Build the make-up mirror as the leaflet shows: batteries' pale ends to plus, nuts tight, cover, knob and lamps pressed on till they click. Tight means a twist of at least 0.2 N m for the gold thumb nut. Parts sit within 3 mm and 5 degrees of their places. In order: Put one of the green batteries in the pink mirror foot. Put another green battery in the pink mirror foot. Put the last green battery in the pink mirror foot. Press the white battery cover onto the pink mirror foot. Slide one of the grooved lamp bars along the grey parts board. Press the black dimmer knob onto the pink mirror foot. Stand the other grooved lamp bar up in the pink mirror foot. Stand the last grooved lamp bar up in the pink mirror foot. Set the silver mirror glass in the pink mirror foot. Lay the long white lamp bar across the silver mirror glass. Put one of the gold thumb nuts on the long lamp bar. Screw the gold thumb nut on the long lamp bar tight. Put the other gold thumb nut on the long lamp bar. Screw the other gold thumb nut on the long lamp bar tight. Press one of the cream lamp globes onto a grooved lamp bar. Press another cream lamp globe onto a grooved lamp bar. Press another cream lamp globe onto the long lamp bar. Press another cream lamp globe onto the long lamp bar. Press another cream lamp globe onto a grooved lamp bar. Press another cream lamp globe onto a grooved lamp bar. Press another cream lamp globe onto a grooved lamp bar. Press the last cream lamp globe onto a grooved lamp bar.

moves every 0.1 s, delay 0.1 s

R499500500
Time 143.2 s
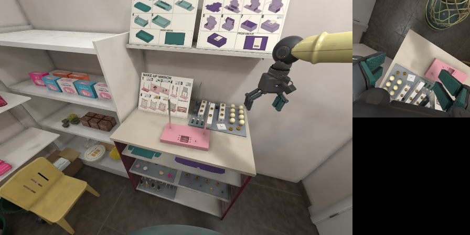C539 R591586375500600499400500505112e653504275

B505500500
B518500500
B533500500
B542500500
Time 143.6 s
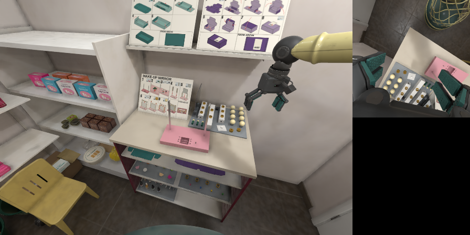C539 R591585375500600500400500505112e653504275

B543500500
B535500500
B520500500
hold
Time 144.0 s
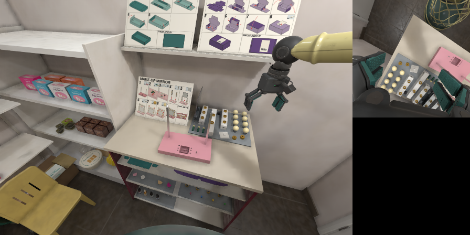C539 R591587375500600499400500505112e652504273

R499497496
hold
hold
hold
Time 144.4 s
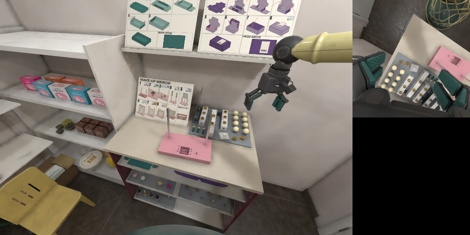C539 R591586375500600499400500505112e653504275

hold
hold
hold
hold
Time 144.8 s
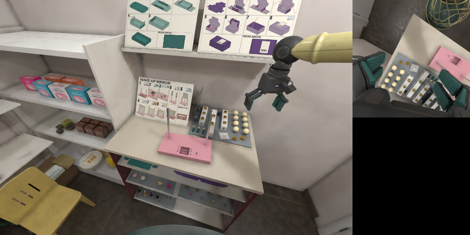C539 R591586375500600499400500505112e653504275

hold
hold
R496500499500500501500
R493501500500500502500
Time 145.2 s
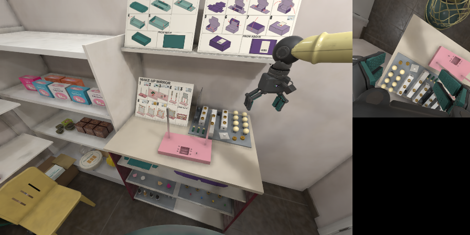C539 R591586375499600499400499505112e653504275

R489502500500501504500
R485502499499501506500
R481503499499502508500e499500503
R476503499499502509500e499500503
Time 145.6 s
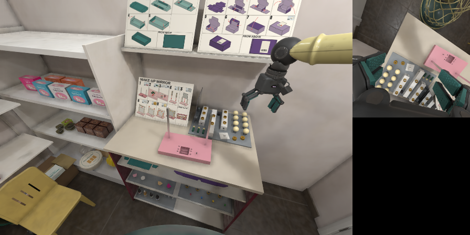C539 R586587375492600498400492506112e653505276

R472502498499503511500e499502504
R469502498499504512500e500503505
R466501499498504514500e500504506
R463500500498505516500e500505507
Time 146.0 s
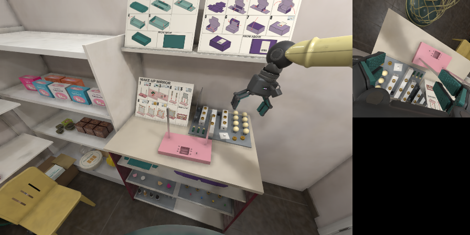C539 R573588374476597498403477512112e652505278

R461498500498506517500e501505506
R459496500497507518500e501505507
R458494500496509519500e500506508
R457492502496510519500e501507508
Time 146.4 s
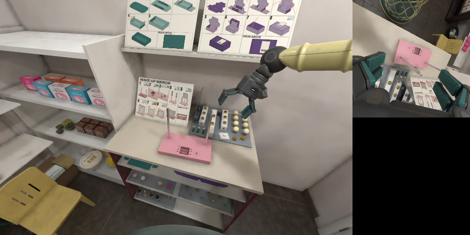C539 R556587374453588497414455522112e651506282

R457489504495511520500e501508509
R458487506494513520500e501508509
R460486508493514520500e501509509
R462485510492515521500e501509509
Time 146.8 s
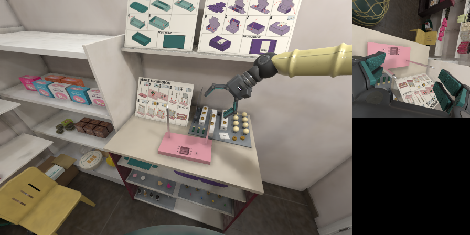C539 R538583376430572501435436541112e651508286

R465485512491517521500e501510510
R469485515490518519500e502510510
R473487517488519518500e502511511
R477490520487521518500e501511510
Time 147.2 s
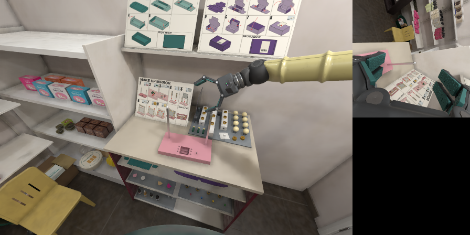C539 R523576382414550511467430564112e650511290

R482493522486522517500e501512510
R487496522484522516500e502512510
R491501522483522514500e501512511
R494507522482522512500e501513511
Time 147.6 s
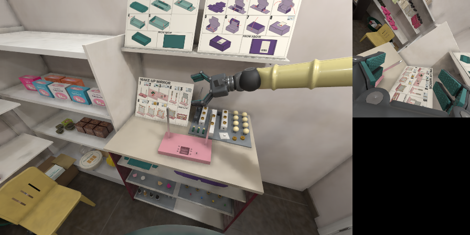C539 R516574391411535530507445583112e649514295

R497513520481523511500e501513511
R499518518480523509500
R499522514479522506500
R497522512481521502500
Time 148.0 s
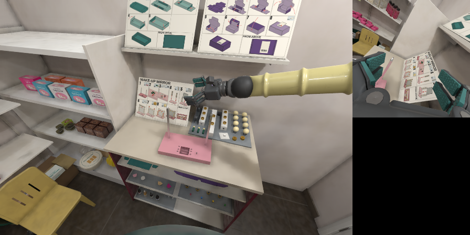C539 R515580400419534548541474587112e648519300

R493521508483519497500e488500515
R492523501484517494500e486499516
R493525494484516492500e486499516
R494525489483515491500e485498516
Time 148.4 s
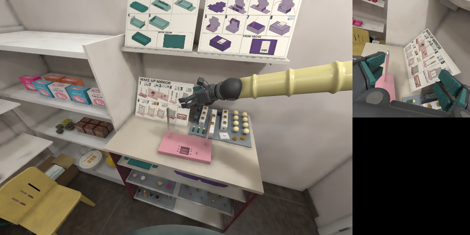C539 R513590402436552557564493577112e644519306

R496527484483513491500e483497516
R496527479483510490500e484496515
R497525475483509489500e485497514
R498523471483508489500e485498513
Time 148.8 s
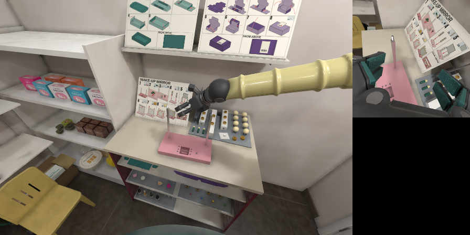C539 R511602394455573551576501565112e638519313

R499520469483506489500e485499513
R499518467483505489500e486499513
R500515466484504489500e486499512
R501513466485503489500e487499511
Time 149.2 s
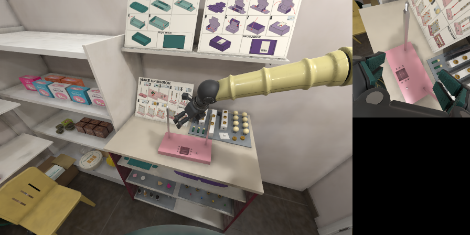C539 R511611381473590534582504556112e632519318

R501510468486502490500e488500510
R501508470487501491500e489501509
R501505472488500491500e490500508
R502503475490500492500e491499507
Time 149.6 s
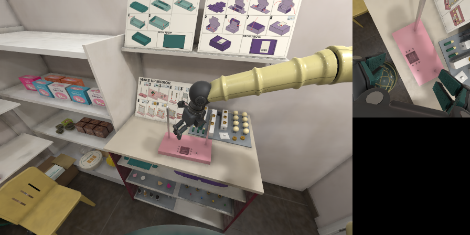C539 R512615367487598516584502554112e628518322

R502502478491500493500e493500507
R502501481492500494500e494501506
R501501485494500495500e496500504
R501500488495500497500e496501503
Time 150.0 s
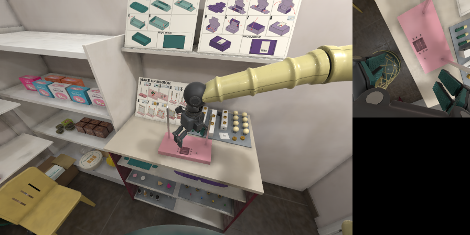C539 R513616358496600505584501553112e624519325

R500500492496499498500e498500502
R500500496e498500501
R500500499499500499500e499500501
Re500500501
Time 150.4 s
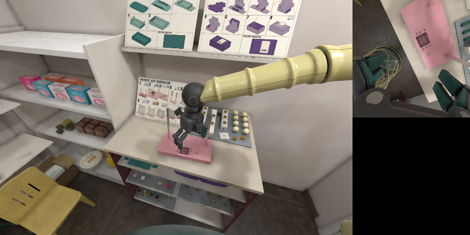C539 R513616354500600500584501554112e623519326

hold
hold
R499504512500503500500
R499508525499507500500
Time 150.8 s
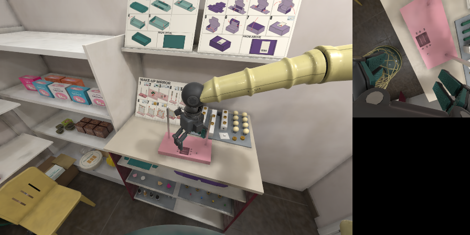C539 R513616355500600499584500553112e623519326

R499513538499511499500
R500517547499514499500
R502518551499515499500
R505519551499515499460e488517516
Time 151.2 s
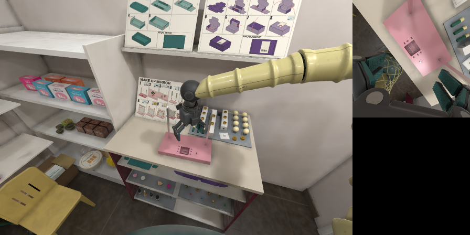C539 R513622372501600497593501538112e618522331

R511520550500516499460
R516521548501516499460
R523521543501517500460
R530522538501518500460
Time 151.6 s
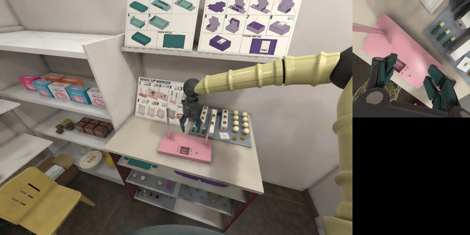C539 R519631394501600495599500515062e613529338

R538522532502519500462
R541524527503519499500
R539525527503518499500
R533526529503516500500
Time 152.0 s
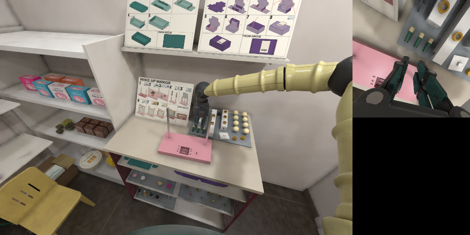C539 R534641408500600497599499486022e617535338

R524524526503512500500
R515517520502508500500
R507509510
hold
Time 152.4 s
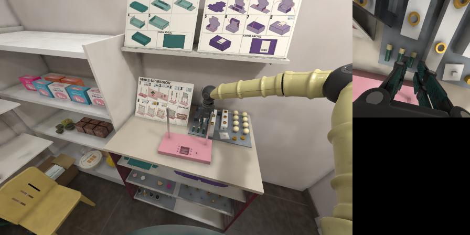C539 R544650418499600499595500470022e619541339

hold
hold
hold
hold
R499505501501501500500
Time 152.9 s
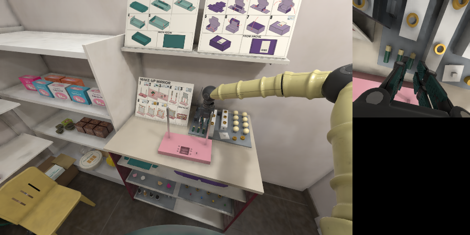C539 R544650418500600499596500470022e619542339

R499512502
R499517501500501500500
R500519501
R500517500500501500500
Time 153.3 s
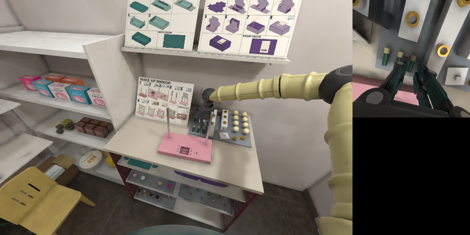C539 R544654419499600500595501470022e618544341

R500513500
R499507500
hold
hold
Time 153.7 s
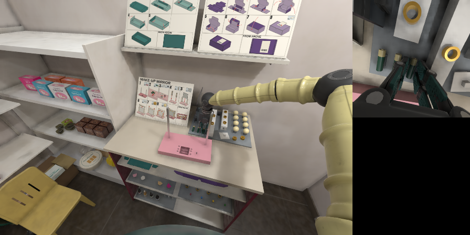C539 R544661419499600500595500468022e617547342

R500500499500500500487
hold
R500500500
hold
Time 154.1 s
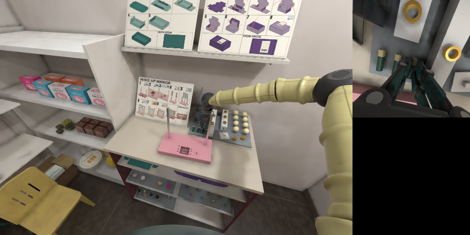C539 R544661419499600500595500468014e617547342

hold
hold
R500487500
R499475498500499500500
R494468487501493500500
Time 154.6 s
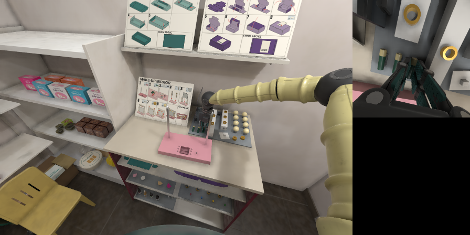C539 R544657419499600500595501469014e618546341

R489470477501486500500
R486478476500482499500
R485487481499481499500
R486494486499481499500e501500500
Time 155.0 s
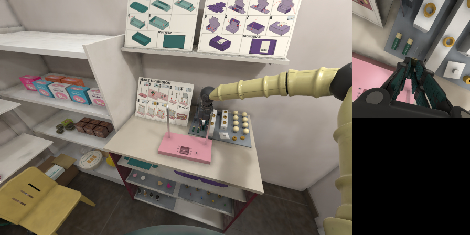C539 R539646410500600501599500489014e621539338

R487496490500481500500
R488497491500481500500
R489497492500481500500
R489497494500481500500
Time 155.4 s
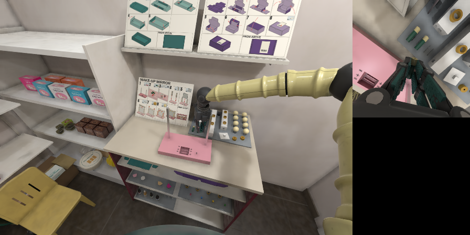C539 R535645406500600501599500515014e620539338

R490497494499481500500
R491498493499481500500
R490499493500481500500
R490499492500482500500
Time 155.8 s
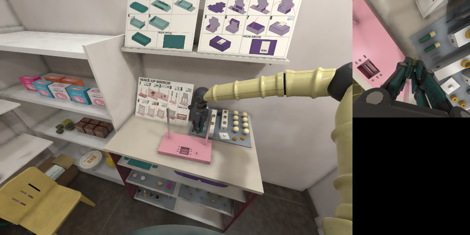C539 R531644403500600501590500543014e620539338

R489499490499482500500
R488500487499481500500
R488502485500481500500
R487503483500481500500
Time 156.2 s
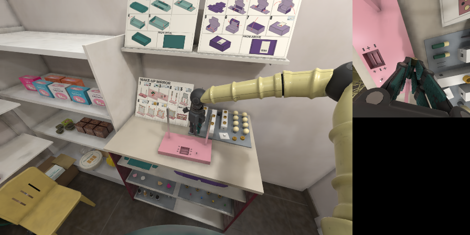C539 R526644399500600500575500567014e619540339

R485504481499481500500
R483505477499481500500
R481507473499481501500
R480509470500481501500e496506504
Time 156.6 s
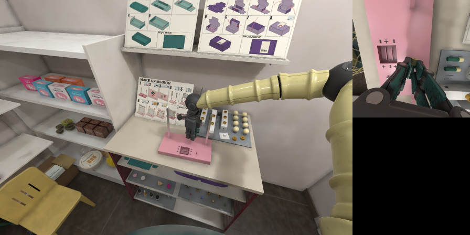C539 R519646389500600500549500587014e617540340

R480510470500482501500e494506505
R483509474499486500500e494504505
R487507480499490500500
R493504489500494500500
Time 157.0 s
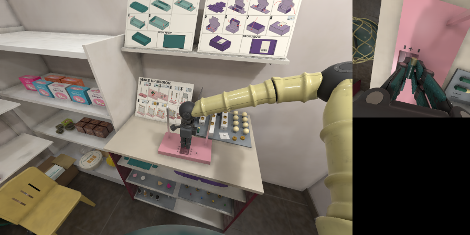C539 R511650377499600499527501596014e615542342

hold
hold
hold
R500506500
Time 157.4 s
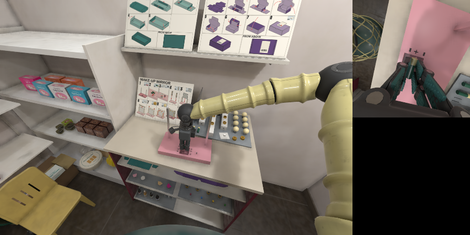C539 R510651375499600500523501597014e614542343

R501513500
R501514500
R500510500
R500505499
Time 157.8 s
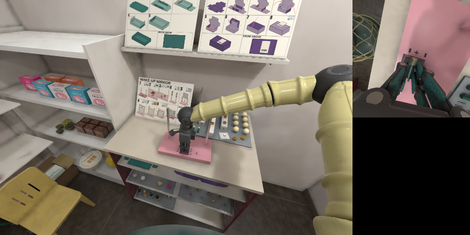C539 R510656375499600499524501597014e613545343

hold
R500500500
hold
R500500500500500500510
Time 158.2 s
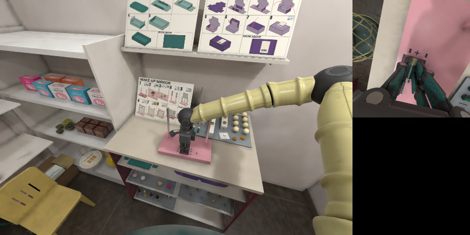C539 R510657375499600500524501597014e613545344

R499500500500500500507
hold
R500500500
hold
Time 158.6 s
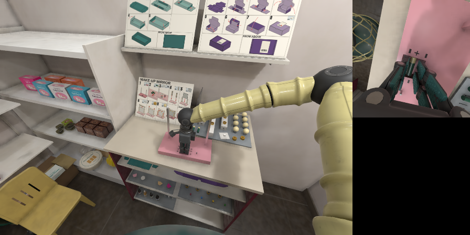C539 R510657375499600500524501597021e613545344

hold
hold
R500490500500499500500
R500482500500497500500
R500484501500491500500
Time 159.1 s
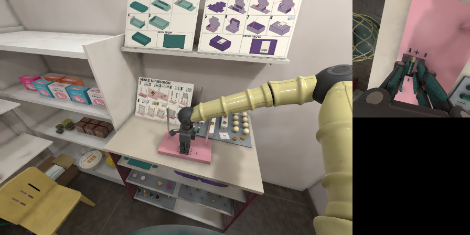C539 R510654375499600500522500597021e614544343

R500492502500484499500
R501496503500482499500
R501496503499482499500
R502495504499481500500
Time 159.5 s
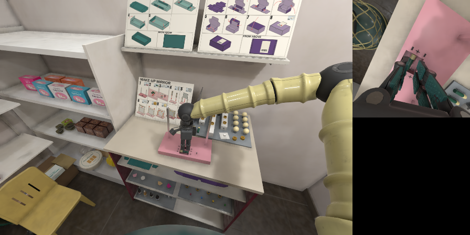C539 R511650376500600500500500600021e614542342

R502495505500481500500
R503495507500482500500e504504499
R503494510500482499500e505504499
R506493516500481499500
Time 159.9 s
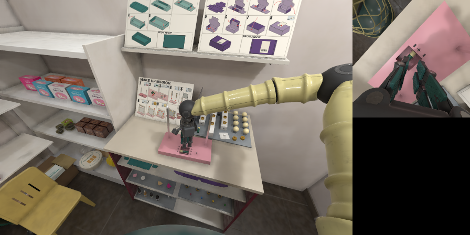C539 R512648379500600499472501596021e616543342

R509492522500481500500
R513493528500482500500
R516495534500482500500
R518498536500482500500
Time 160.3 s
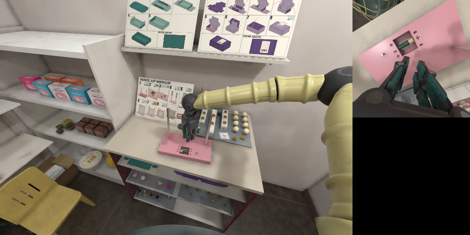C539 R517645390501600499446501584021e617545342

R519501536500482500500
R519503534500481500500
R518505531500481500500
R517507528501481501500
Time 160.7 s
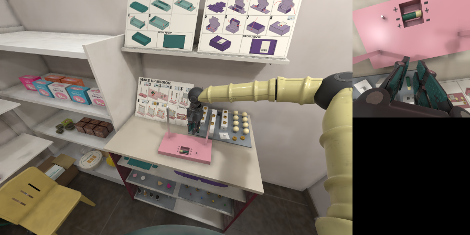C539 R525645405500600499424501565021e619549342

R517508527501482501500
R517508525501482500500
R516509523501482500500
R513508519501486500500
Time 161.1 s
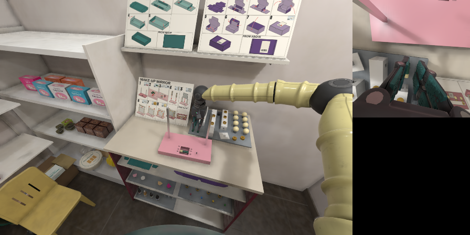C539 R532649417499600499409500542021e619554343

R509505513501490500500
R504502506
hold
R500500500500500500500
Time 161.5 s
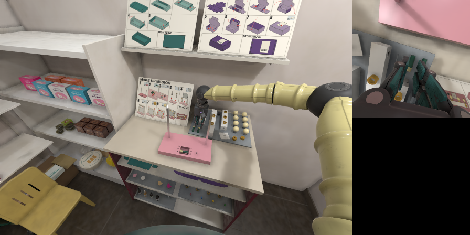C539 R536651421499600500405499530021e620557343

hold
hold
R500509500
R499519499
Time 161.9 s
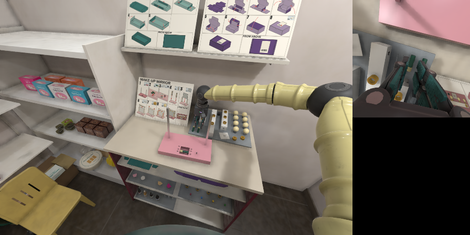C539 R536651422499600500405499530021e620557343

R499524499
R500521500
R500512500
R499503500
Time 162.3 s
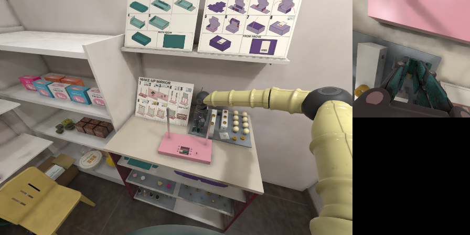C539 R536661421499600499405499530021e619562344

hold
R499500499500499499489
hold
hold
